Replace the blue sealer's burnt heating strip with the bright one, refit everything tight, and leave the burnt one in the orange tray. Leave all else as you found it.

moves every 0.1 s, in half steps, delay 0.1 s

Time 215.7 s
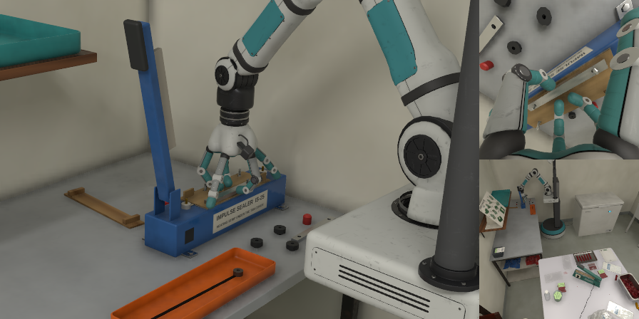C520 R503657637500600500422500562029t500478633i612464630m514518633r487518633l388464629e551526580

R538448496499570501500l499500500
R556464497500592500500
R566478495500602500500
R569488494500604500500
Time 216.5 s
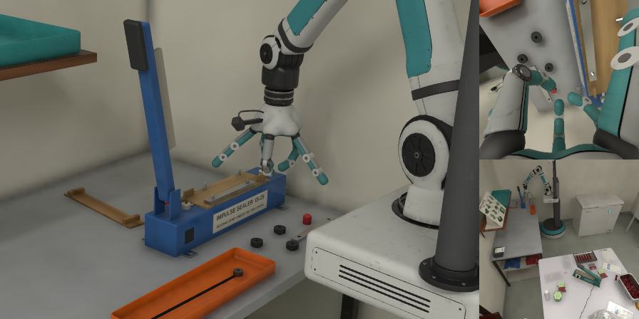C520 R526646635499600500541501591028t500478633i613463629m513517633r487517633l387464629e566517570

R569512494500602500500
R566520495499602499500
R561532495499602499500
R551544494500602500500
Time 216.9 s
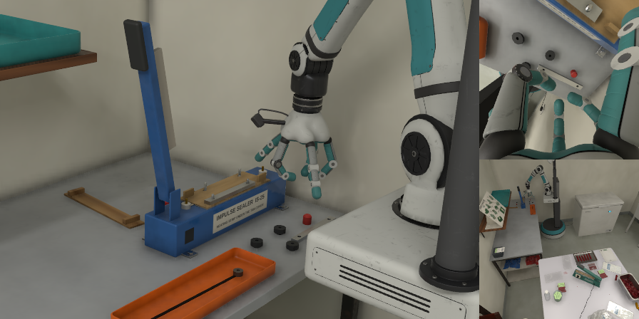C520 R540650634499600500592501538028t500478633i613463629m513517633r487517633l387464629e571515568

R539554495501602499500
R530560497501602499500
R518564497500600500500
R508552499500580500500
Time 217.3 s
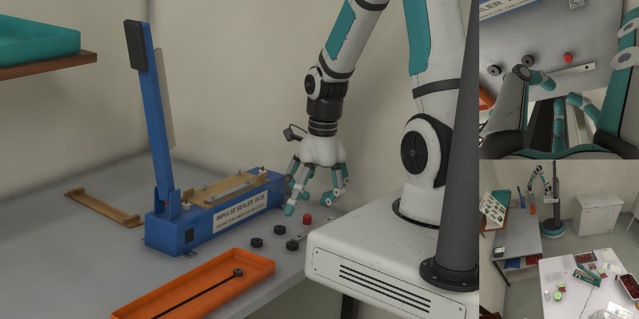C520 R548662633500600500593500464028t500478633i613463629m513517633r487517633l387464629e571518575

R504526498500542500500
hold
hold
hold
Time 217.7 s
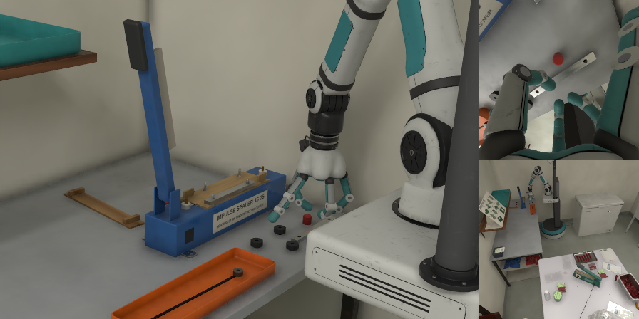C520 R548667633500600500580500440028t500478633i613463629m513517633r487517633l387464629e569520580

R497524500
R495548503
R496552502
R500540500
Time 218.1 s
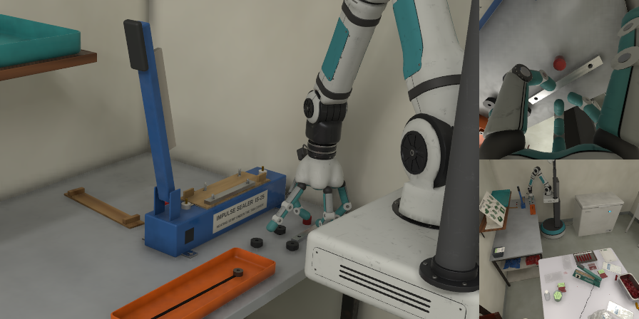C520 R547674634500600500580500440028t500478633i613463629m513517633r487517633l387464629e567523584

R501522499
hold
hold
Rt500502500m498499500r501498500
Rt500505500m496496500r503496500
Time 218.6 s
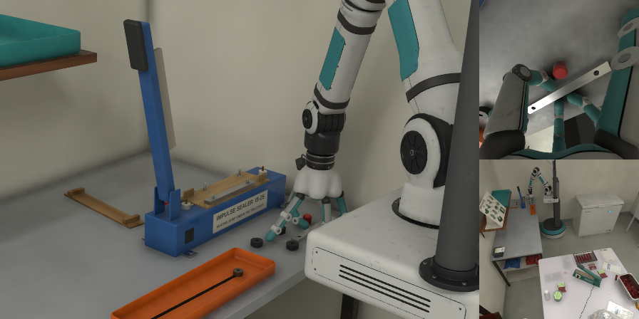C520 R547678634500600500580500440028t500478633i613463629m513517633r487517633l387464629e566526588

Rr503496500
Rt500505500m497496500r503496500
Rt500505500m497495500r503496500
Rt500503500m497495500r504495500
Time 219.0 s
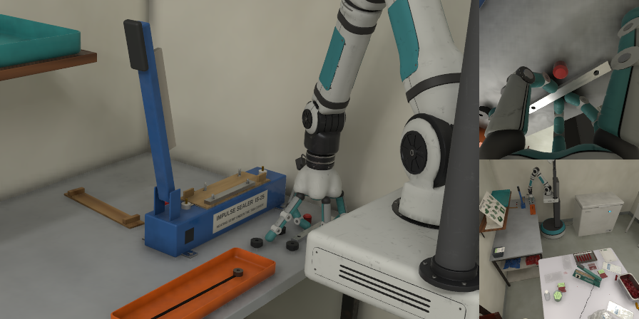C520 R547678634500600500580500440018t500483633i613463629m510514633r490514633l387464629e566526588

Rt500502498m499498498r502498498
Rt500506494i496501504m497495494r503495494l503501502
Rt500510492i494502505m495492492r504492492l506502505
Rt500510492i494502505m495492492r504491492l506502505
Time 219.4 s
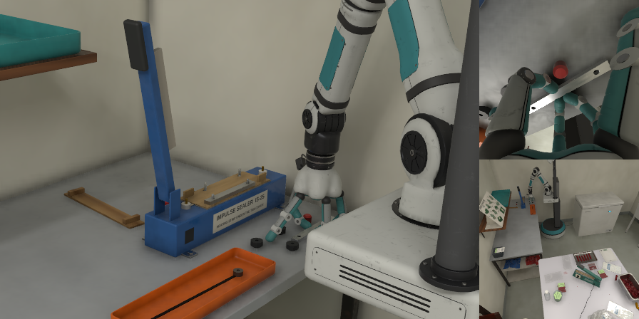C520 R547678634500600500580500440014t500485632i611464631m508513633r492513633l389464631e566526588

Rt500510493i494502505m496491493l506502505
Ri494502505l506502505
Ri494502505l506502505
R501492499i494502505r504490493l506502504
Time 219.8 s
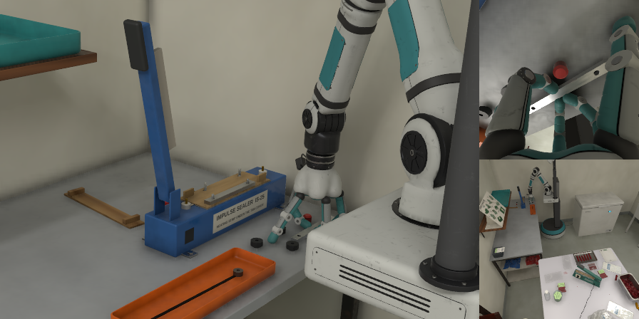C520 R547678634500600500580500440014t500485632i605466636m507513632r492513633l395466636e566526588

R501484499i494502504l506502504
R501466499i494502504l506502504
R500446500i497501502r503490493l507502504
R493422502i496501503m497490494l507502504
